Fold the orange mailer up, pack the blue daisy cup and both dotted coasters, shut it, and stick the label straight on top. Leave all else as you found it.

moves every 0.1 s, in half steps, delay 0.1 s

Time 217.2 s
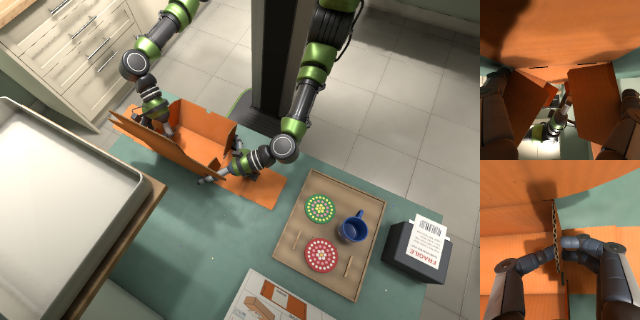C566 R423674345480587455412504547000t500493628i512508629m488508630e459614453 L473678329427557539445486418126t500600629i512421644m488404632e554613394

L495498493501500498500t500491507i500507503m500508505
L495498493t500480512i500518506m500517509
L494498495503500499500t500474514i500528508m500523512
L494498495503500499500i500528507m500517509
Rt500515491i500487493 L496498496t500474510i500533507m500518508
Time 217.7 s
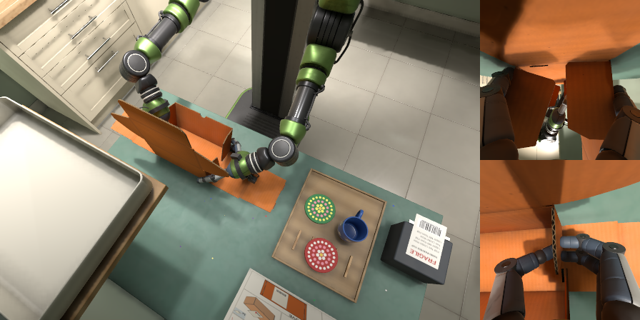C566 R423675345480587455412504547000t500492629i512508629m488507628e459615453 L472678327428557540445487418126t500588637i512426646m488417640e553613392

L495498497501500498500t500470510i500540503m500517506
L495498497t500474509i500538503m500520506
L495498497t500465511i500549498m500526506
Lt500466511
L496500500501500498500t500467511m500525505
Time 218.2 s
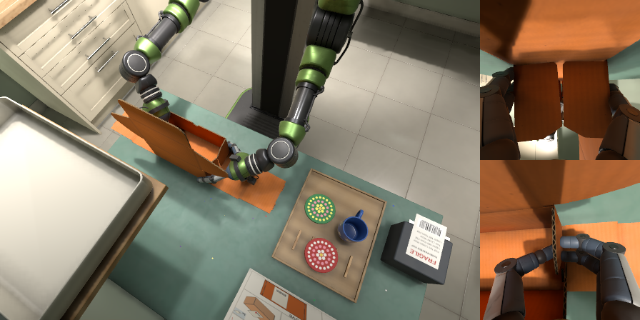C566 R423675345480587455412504547000t500492630i512508629m488507629e459615453 L472677325428557540445488417126t500580642i512430645m488432647e553613391

Lt500467510i500545500
hold
Lt500468510i500548500m500526505
Rt500512493i500490495m500486489
R502504501t500504498i500496499m500495497 Lt500469510i500549500
R502502501t500499500i500501500m500501500
R502500501t500498500i500502500m500502500 Lt500471510m500527505
R502498501t500496500i500503500m500503500
R502496501t500495500i500503500m500504500
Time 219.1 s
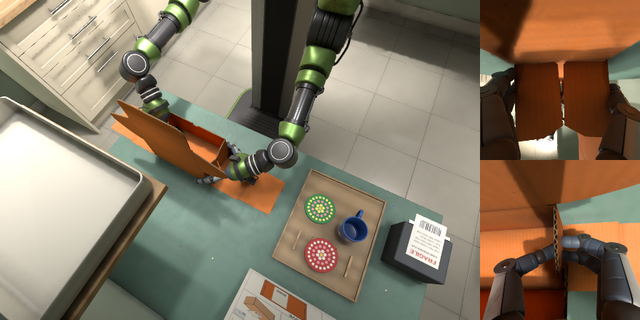C566 R423675344481588456412504547001t500491630i512510630m488509629e459614453 L471677325428556540445488417126t500582641i512431645m488433648e553613390

R502494501t500489500i500511500m500511500
Ri500512500m500513501
Ri500508500m500507501
Ri500502501
Lt500470510i500549499
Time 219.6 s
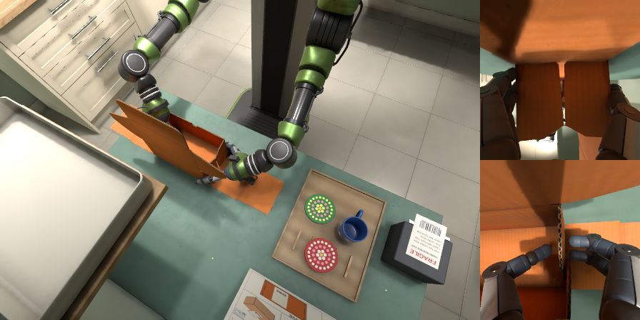C566 R424674344481588456412505547024t500480630i512521630m488521630e459614453 L471677326428557540445488417126t500583641i512432645m488435648e553613390

Ri500498500
R501494503t500495500i500503500m500504501
R504470509t500487501i500512501m500513502
R506444514t500480512i500520513m500520513
R509424518t500485512m500516512 Li500549499m500526504
R511418519
R520416510494502504500t500496504i500503503m500503503
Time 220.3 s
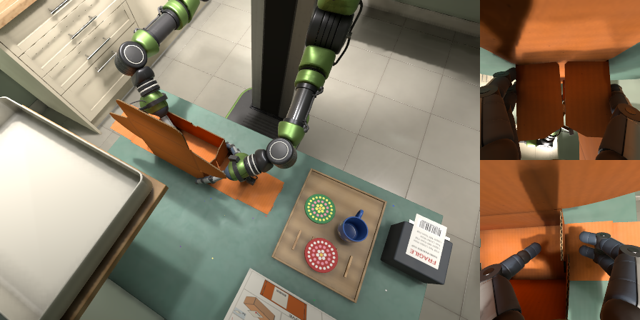C566 R424667346481588456412505547061t500461639i512539641m488539641e460615455 L471677326428557540445488418126t500584640i512432646m488435649e553613390

R529412496487502509500
R543410481476504517500
R553406466465504525500 Li500550499m500527504
R561406459459506529500
R556408454459504529500
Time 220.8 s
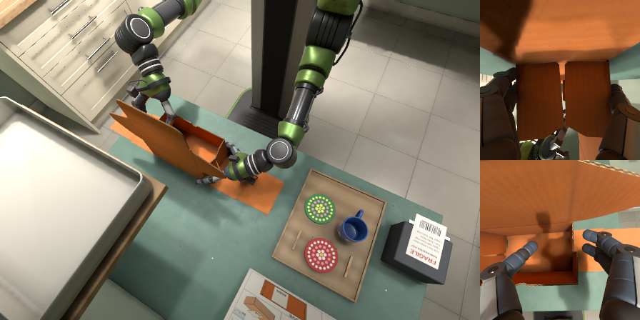C566 R431648344473580447412502548068t500457643i512542644m488542644e463615461 L471677326428557540445488418126t500584640i512432646m488435649e553613390

R530438444471502519500
R498472432484500510500
R472502421
R465512422
R465516431
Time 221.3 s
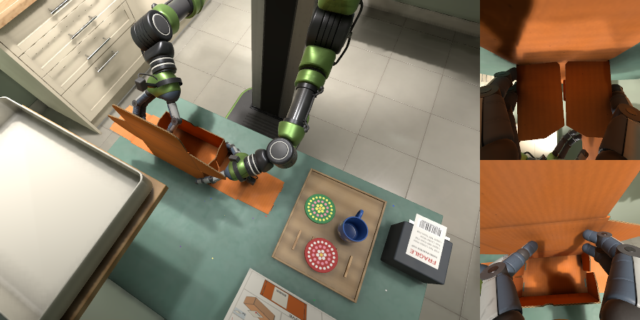C566 R435636331462564434413500550068t500457643i512542644m488542644e463615458 L471677326428557540445489417126t500585640i512433646m488436649e553613390

R471518446
R481514466
R491506491i500501500
R498498539
R500496585
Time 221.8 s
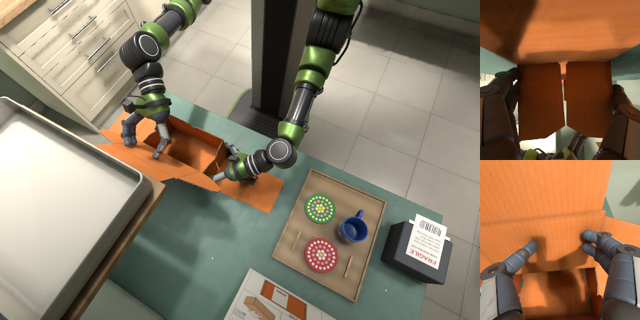C566 R429639320462564433413500549068t500457643i512542644m488542644e460614448 L471677325428556540446490417126t500586639i512434646m488437649e553613390

R502496617t500501499
R499496627
R482504625504502497500
R464516618509502496500
R447524612513500493500
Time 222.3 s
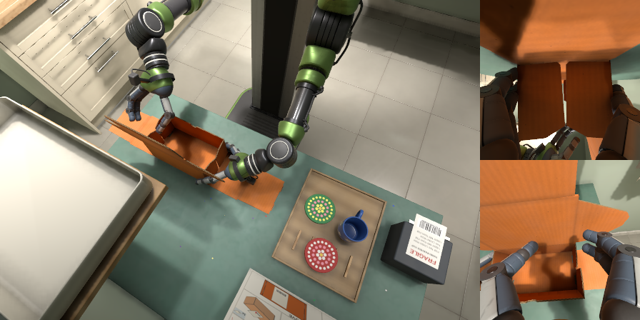C566 R429639341462565434413500549067t500458642i512542644m488542644e466615467 L471677326428557540445489417126t500586639i512434646m488437649e553613390

R441528609513500493500
R440528611513500493500
R442528612513502493500
R442526612514502494500
R443526606514500494500
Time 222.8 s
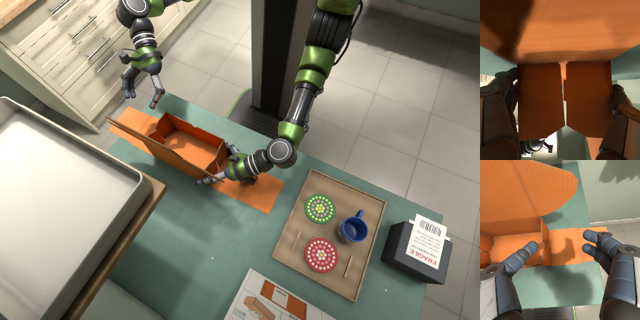C566 R418644365466572439413501549067t500458642i512542644m488542644e474614475 L471677325428557540445489417126t500586639i512434646m488437649e553613390

R461518574
R479510539
hold
hold
R501498503
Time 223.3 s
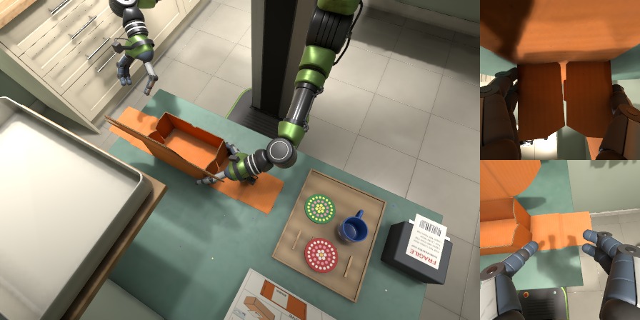C566 R410648379468576443413500549067t500458642i512542644m488542644e479613475 L471677326428557540445489417126t500586639i512434646m488437649e553613390

R496502504 L499498502501502498500
R471526510501492507500 L498496499506500496500
R442552518501482516500 L497492496511500492500
R420572527498472521500 L498490495516500490500
R413580535496468522500 L497488492516500490500
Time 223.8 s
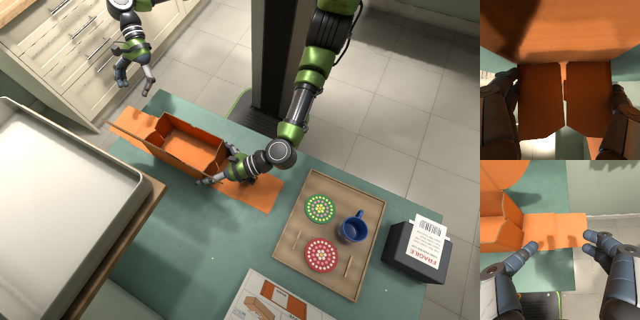C566 R404653381468575442410495544067t500458642i512542644m488542644e477614472 L471677325429556542445493417126t500586639i512434646m488437649e552612389

R413578544492464521500 L497490492518500491500
R421574550488464519500 L496490494516500490500
R439568546488470514500 L496490494516500490500
R460564531490478511500 L496490494516500490500
R473558505491488504500 L498492495513500493500
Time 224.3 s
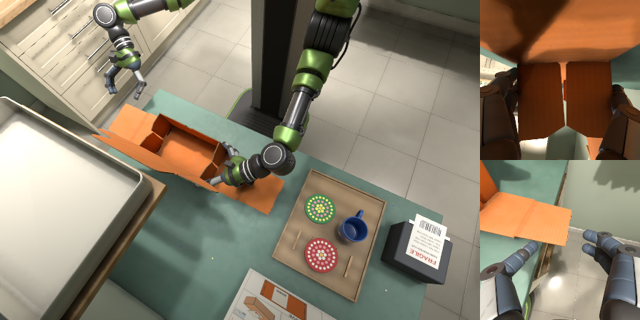C566 R388670390474566429404484521067t500458642i512542644m488542644e466615463 L470674324433555549445507417126t500586639i512434646m488437649e550611385

R477552479490492502500 L501496498
R475544461493494496500 L502500501
R474534454493492492500 L503504504497500501500
R476504463494494481500 L506514510482500509500
R483472476492496471500 L508524515468500515500
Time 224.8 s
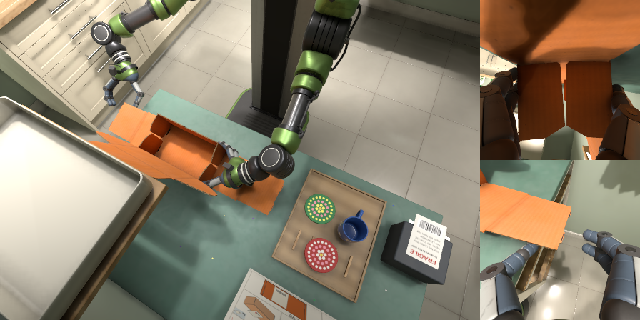C566 R382680384480561423402487516067t500458642i512542644m488542644e454614459 L470674323434555551445510417126t500586639i512434646m488437649e549610383

R496440485495498466500t500499501 L510528516465498516500
R512422486496494462500 L509524513473498513500
R525416481499490462500
R535418475499486462500 L504510504495502502500
R544422470500486464500t500501500
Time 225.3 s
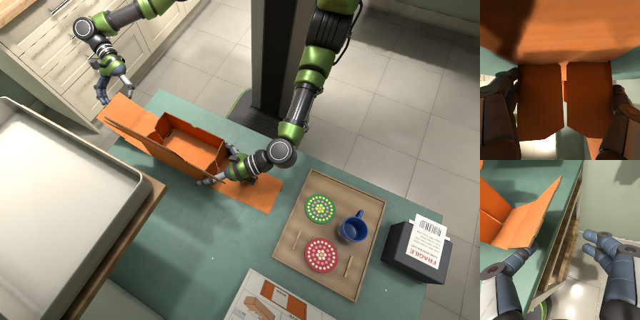C566 R383667380499561421402513511069t500456643i512542644m488542644e445613456 L471677325427556539446489417126t500586639i512434647m488437649e552613390

R552428468501488467500
R561434468503496472500 L503506504
R568440467505502476500
R573448465508504479500
R575454461511502483500t500500499
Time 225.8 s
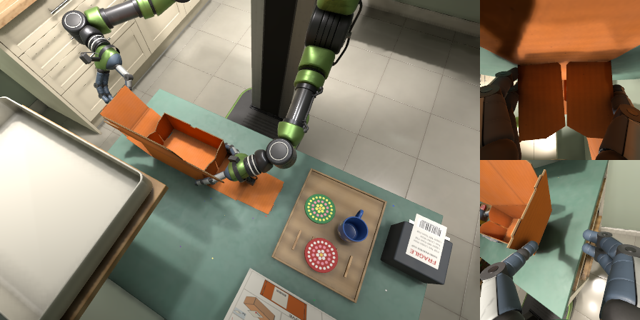C566 R395653373516561423406534508068t500457643i512542644m488542644e446613454 L471677325427556540446489417126t500586639i512434647m488438649e552612390

R577466458512500486500
R579476457514500489500
R580488455516502490500
R582494451519504494500t500499500
R582498451521506497500
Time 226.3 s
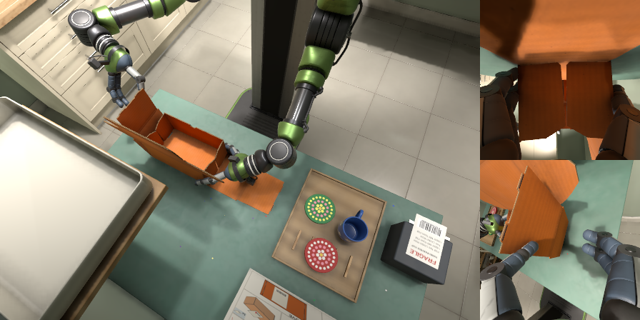C566 R412647364521567429410542513067t500458642i512542644m488542644e454614455 L471677325428556540446489417126t500586639i512434647m488438649e552612390

R580502451526508502500
R574514454533514510500t500498501
R564530456541520516500
R545550460547520517500
R528562462547516512500
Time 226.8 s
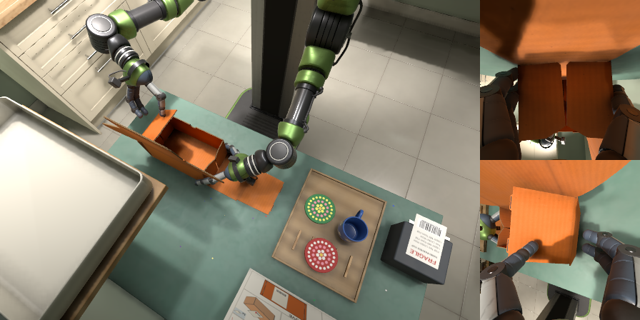C566 R427651354512584447411532531068t500457643i512542644m488542644e459615456 L471677325428556540445489417126t500586639i512434647m488438649e552612389

R516562468535510506500t500498500
R514556471522504504500
R514548476513504509500
R511542479513506515500t500501501
R509534487518510527500 Lt500468512i500547498
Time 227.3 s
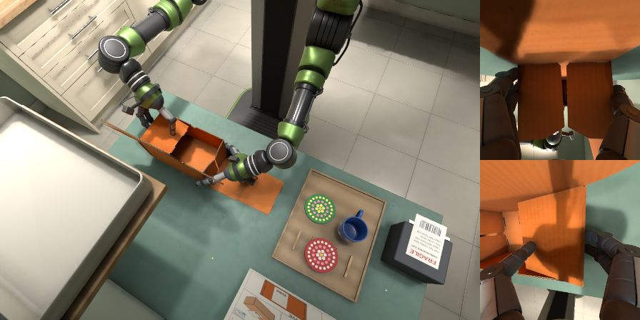C566 R430663348504594466411519542071t500455643i512543644m488542644e456614449 L471678325428556540445489417126t500587638i512434646m488437649e552612389

R506522492522512533500t500502500i500499500
R506510496515508528500t500502500i500498500
Rt500502500
R502500501502502505500
Rt500501500m500498500
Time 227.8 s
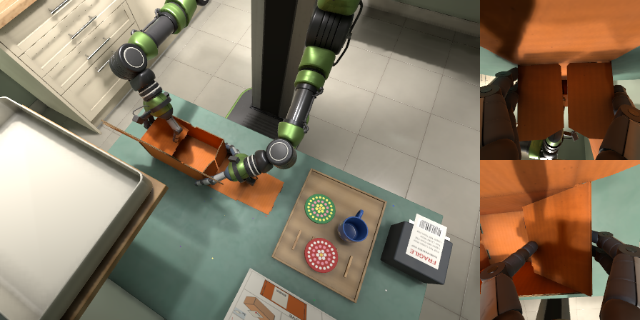C566 R431666346487596476412500548069t500457643i512543644m488543644e457614447 L471678325428556540445489417126t500588638i512435646m488437649e552612389

hold
R500500500t500506500i500494500m500495500
R498502499
R495506497
R495508497t500504499m500495499
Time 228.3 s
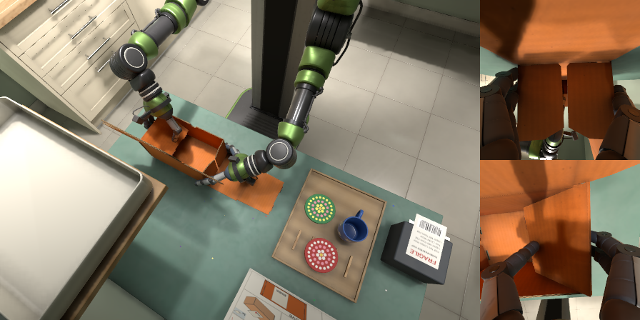C566 R431667346487596477413500549064t500460643i512541644m488541644e457614447 L471678325428556540445489417126t500588638i512435646m488437649e552612389

R493510496t500504499i500495499m500495499
R493510496t500505499i500495499m500495499
R494512499t500505499i500495499m500495500
R495512502t500505499i500495499m500495499
R495512502t500505498i500495499
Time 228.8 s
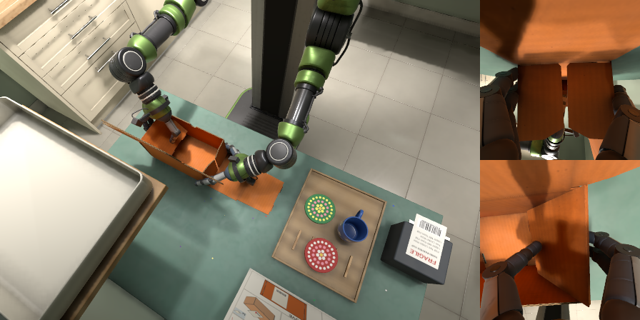C566 R429669346486596477413500549056t500464642i512537643m488537643e457613446 L471678325428556540445489417126t500588638i512435646m488437649e552612389

R495512502t500505498m500496499
R495512502t500505498i500496499m500496499
R495512502i500497499
R493512501i500497499m500497499
R493512501t500502499i500499499m500499499
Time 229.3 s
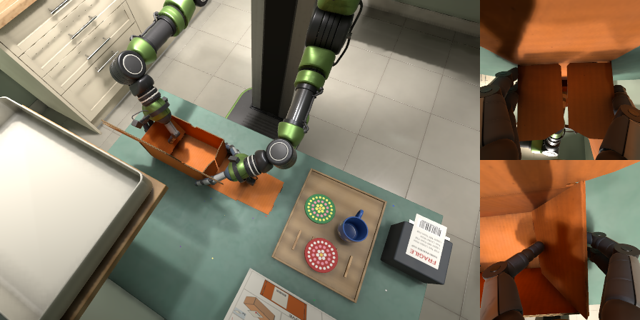C566 R428671346486596477413500549047t500468640i512532642m488532642e456613446 L471678325428556540445489417126t500588638i512435646m488437649e552612389

R493512501t500497500i500503499m500503499
R495512502t500496500i500504500m500505500
R495514502i500504499m500504499
R495514502
R493514501t500500499i500501499
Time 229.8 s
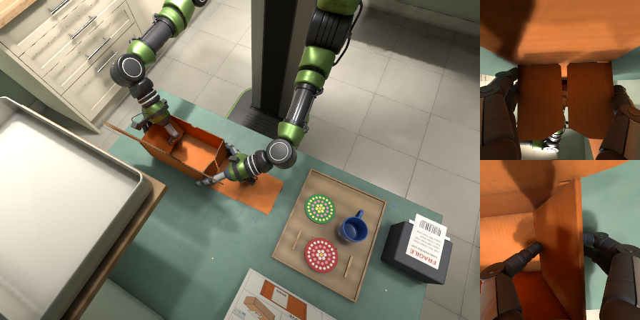C566 R427674346486596476413500549053t500465639i512535641m488535641e456613445 L471678325428556540445489417126t500588638i512435646m488437649e552612389

R493512501
R493512501t500501499m500500499
R493512501i500499499m500499499
R492512503
R492512503t500501499
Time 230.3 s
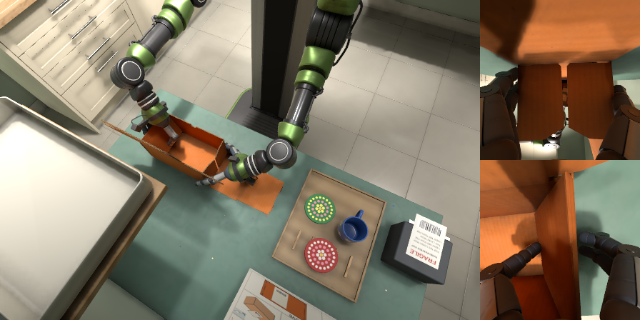C566 R425677346487596477413500549054t500464638i512535639m488535639e455613445 L471678325428556540445489417126t500588638i512435646m488437649e552612389

R495510502
R496508500
Rt500502499i500500499m500499499
R499502502t500503499i500499499m500498499
Rt500504499i500498499m500498499
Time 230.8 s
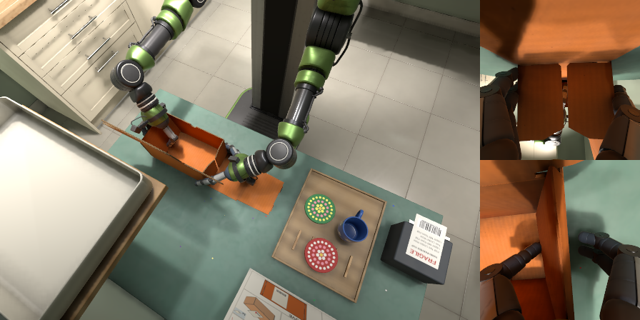C566 R424679346486596476413500549052t500465637i512534639m488534639e455613444 L471678325428556540445489417126t500588638i512435646m488437649e552612390

Rt500504499i500498499m500498499
Rt500505499i500497499m500498499 L502500501500500500500
Rt500505498m500497499
Rt500505498i500497499m500497499
Rt500506498i500498499m500497499
Rt500506497i500498498m500498498
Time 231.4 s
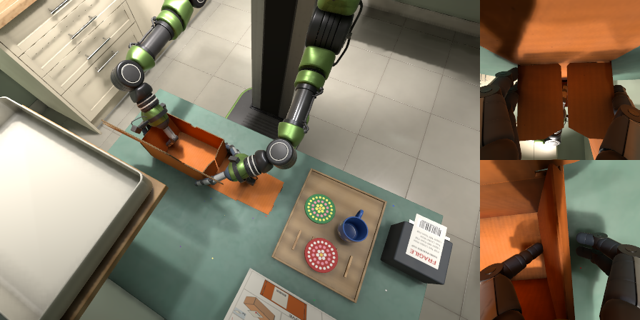C566 R424679346486596477413499549046t500468636i512531637m488531637e455613444 L471678325428556540445489417126t500588638i512435646m488437649e552613390

R499498502t500506497i500498498m500498498
Rt500507497i500498499m500498499 L501502503t500465513i500549497m500528503
R499498502498498499500t500507496i500497498m500498498 L503506504498500499500
Rt500507496m500497498
Rt500507496i500497498
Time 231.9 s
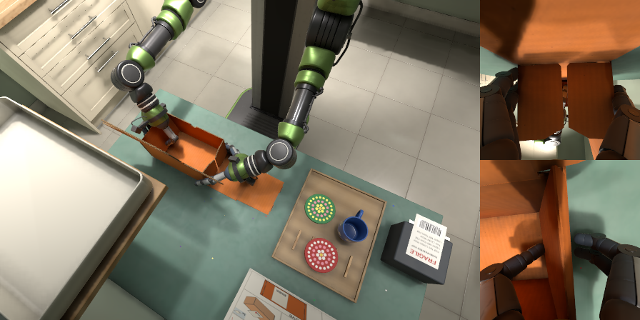C566 R424679346486596477413499549040t500471634i512528635m488528635e455613444 L471678325428556540445489417126t500588638i512435646m488437649e552612390

Rt500518489i500486492m500486492
R497498501i500486493
Rt500515491m500489494
Rt500510496i500491497m500492497 Lt500465513i500543498m500523502
Rt500510496i500491497
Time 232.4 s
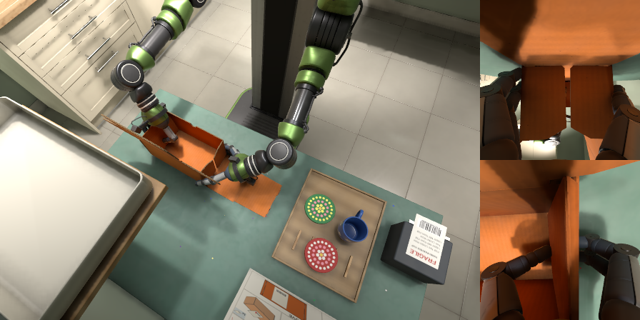C566 R424679346487596476412500548019t500482627i512518629m488518629e455613444 L471678325428556540446490417126t500587638i512439647m488441650e552613390

Rt500510495m500492497
Rt500511494i500490496m500491497
Rt500512494i500489496m500490497
hold
Rt500513493i500488495m500489495
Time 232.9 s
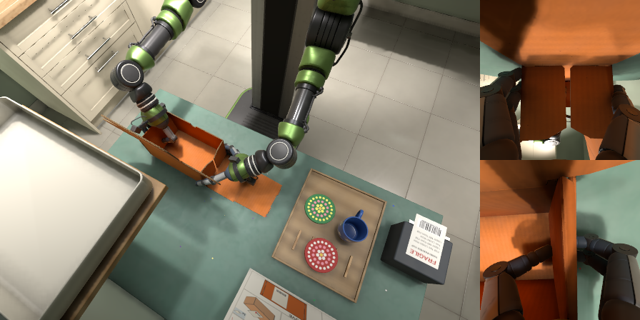C566 R424679346486596476412500548016t500483627i512517629m488517629e455613444 L471678325427556540446490416126t500587638i512439647m488441650e552613390

hold
Rt500514491i500487494m500488494
hold
hold
Rt500515490i500486493m500487493 Lt500476510i500530500m500516502
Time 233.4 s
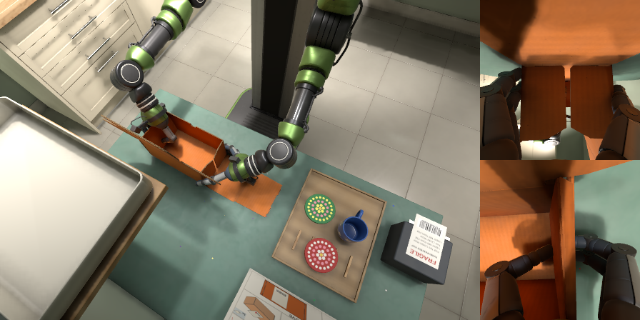C566 R424679346486596476412500548015t500484628i512516629m488516629e455613444 L471678325427556540446490416126t500587638i512439647m488441650e553613390

Lt500493504i500509501m500505501
Lt500501499i500499500m500499500
Lt500502498i500498500m500498500
Rt500515489i500485492m500486493 Lt500502498i500497500m500497500
Lt500503497i500495500m500494499
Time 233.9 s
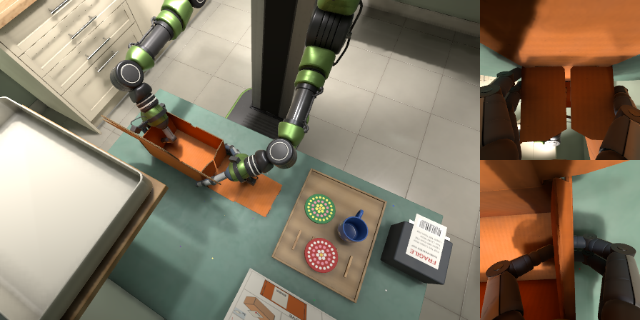C566 R424679346486596476413499548012t500486627i512516629m488515629e455613444 L471678325428556540446489417126t500590636i512437647m488439650e553613390

Lt500511491i500476492m500476489
Rt500516490i500486494m500487494 Lt500515488i500471486m500468482
Lt500510493i500478489m500474485
Lt500503498i500490493m500488492
Rt500516490i500487494m500487494 Lt500497503m500498498
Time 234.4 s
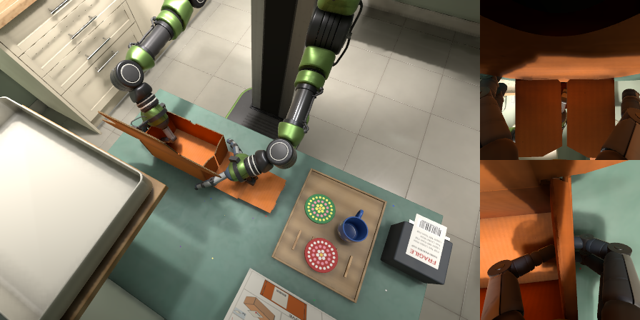C566 R424679346486596476412500548007t500488627i512512628m488511628e455613444 L471678325428557540445489417126t500602628i512410636m488409636e553613390

Lt500493505
Lt500493505
Rt500516489i500486494m500487494
L499498502
L498490499503500504500
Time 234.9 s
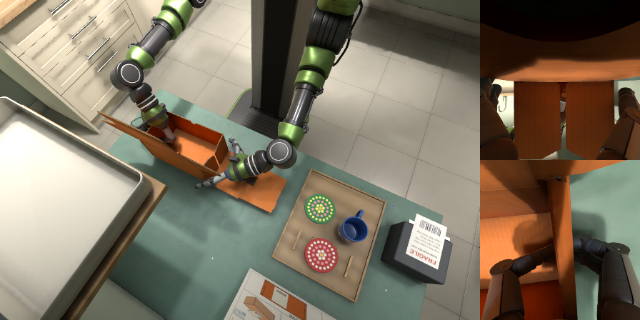C566 R424679346486596476412500548004t500489627i512510628m488510628e455613444 L471678325428557540445489417126t500595632i512407634m488407634e553613390

L496482498508498506500
L496474496513496509500
L496472496515496510500
L496470494515496510500
L496470496515496510500
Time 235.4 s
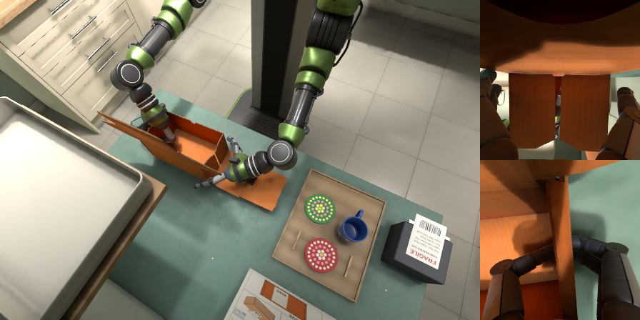C566 R424679346486596476412500548003t500489628i512509629m488509629e455613444 L470675325425551542447492416126t500595633i512407634m488407634e552612389

L496474498513496509500
L498478504510498507500
L504488511507498504500
L506494514504500502500
L507498513
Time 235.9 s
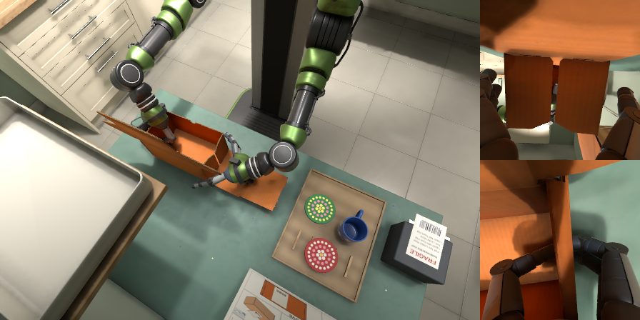C566 R424679346487596476412500548003t500489628i512509629m488509629e455613444 L469670324421543545449497414126t500595633i512407634m488407634e552612388

hold
hold
hold
Li500507506m500507506
Li500510508m500512508
Li500520510m500520510
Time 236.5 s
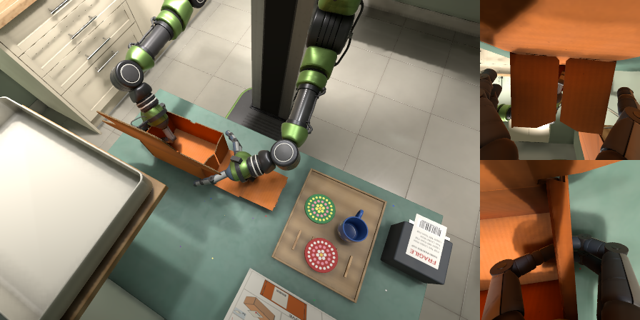C566 R424679346487596476412500548003t500489628i512509629m488509629e455613444 L470670326421542545449497414126t500595633i512408635m488408635e553613390

Li500517508m500518508
Li500513505m500514505
Li500510503m500511503
Li500508501m500509501
Li500507501m500509501
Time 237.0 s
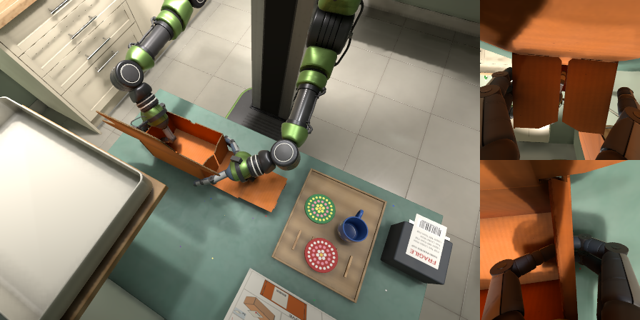C566 R424679346487596476412500548003t500489628i512510629m488509629e455613444 L470670326421542545449497414126t500595633i512429646m488431646e553613390

Rt500517488i500487493 Li500505500m500509501
Lm500509500
Lm500509500
Lm500506500
Lm500500501
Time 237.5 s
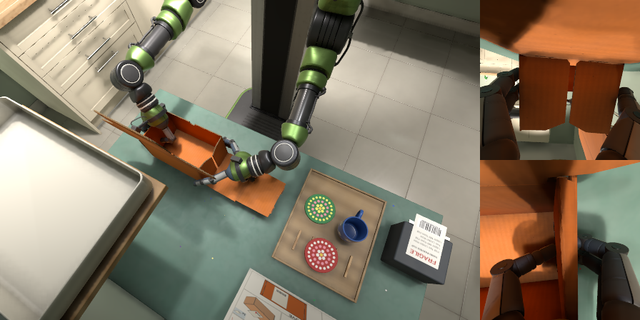C566 R424679346486596476413500548003t500489628i512510629m488509629e455613444 L470670326421542545449497414126t500595633i512437647m488442646e553613390

Rt500513490i500489494m500491495 L500500500m500495501
R501498503500500500500t500505497i500496498m500497498 L500506500503500504500m500495501
R501496503499502502500t500499500i500501500m500501500 L501514498504500504500m500494500
R501496503501504503500t500498500i500502500m500502500 L501518498507500508500m500497500
R501496503501506503500t500497500i500503500m500502500 L500520496507500508500m500500499
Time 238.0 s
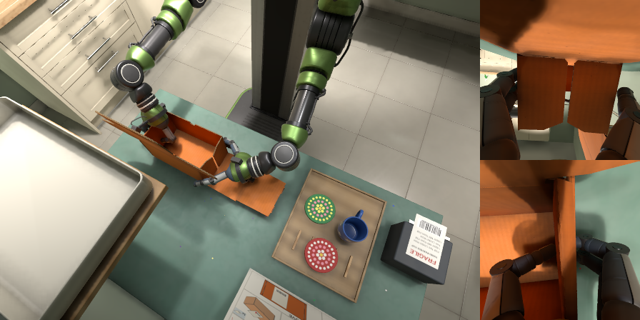C566 R424679346486596476413499549006t500488629i512511629m488510629e455613444 L470671326421541546449498414126t500595633i512437647m488436647e553612388

R501496503501506503500t500499499 L501522498507500508500m500502500
R501496503m500501499 L501520498505500507500m500502500
R501496503501504503500 L500514500504500504500
Rt500501499 Lm500501500
Rm500499499 Lm500502500
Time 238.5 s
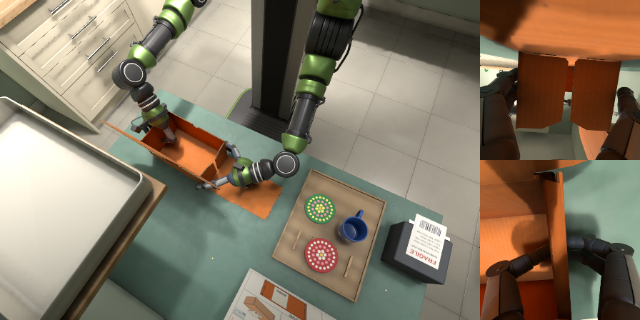C566 R424678346483596478415497552012t500484629i512514630m488514629e456613445 L470675325419534548449499414126t500595633i512437647m488436647e551610382

Li500502500m500504500
Rt500501499 Lm500505500
Li500495501m500497501
Li500497501
Rt500502499 Li500496501m500499502
Rm500498500 L501500503501500503500i500498500m500497500
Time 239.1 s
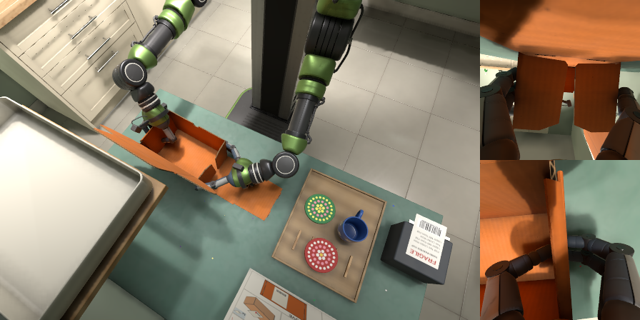C566 R424678346483596478415497553012t500484628i512514630m488514629e456613445 L470675324419535547449500414126t500595633i512433647m488433647e550610382

Lm500497500
Lm500496499
Lm500498499
Rm500499499 Lm500501500
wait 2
Rt500502498 L504500506
L505500507
hold
L504500506
hold
Rt500501500
hold
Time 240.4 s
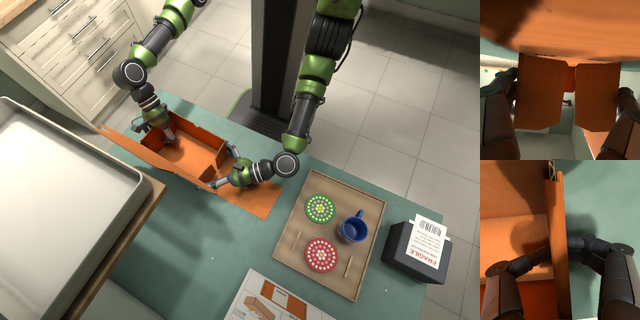C566 R424678346483596478415497553012t500485628i512514630m488513629e456613445 L470675325419535548449499414126t500595633i512432647m488431647e551610382

L502500505i500503500m500504500
hold
hold
Rt500502500
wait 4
Rm500498500
Rt500501499
hold
hold
Rt500501499 L504500506
Rm500499499 L504500509
hold
hold
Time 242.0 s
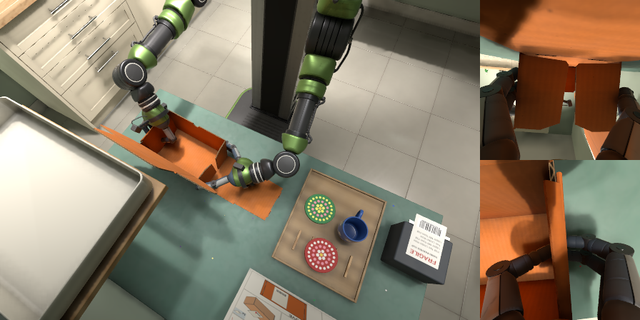C566 R424678346483596478415497553011t500485628i512514630m488513630e456613445 L471675325419535548449499414126t500595633i512435647m488434647e551610383

hold
hold
Rt500498501i500496501m500501501
hold
Ri500496501m500501501
Rt500505498i500498498m500497499
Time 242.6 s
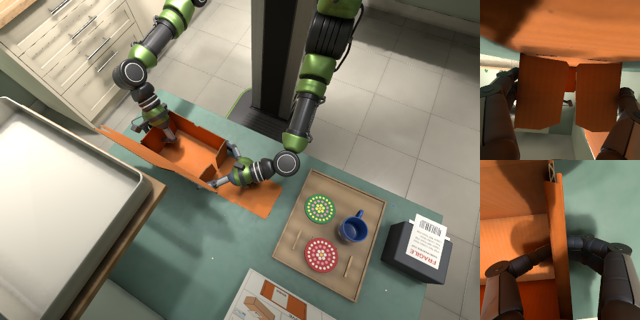C566 R424678347483596478415497553013t500483629i512513631m488514630e456613445 L471675325419535547449500414126t500595632i512435647m488434647e551611383

Rt500513492i500492494m500491495
Rt500519486i500487491m500486492
Rt500516488i500487492
Rt500514491i500487493m500487494
hold
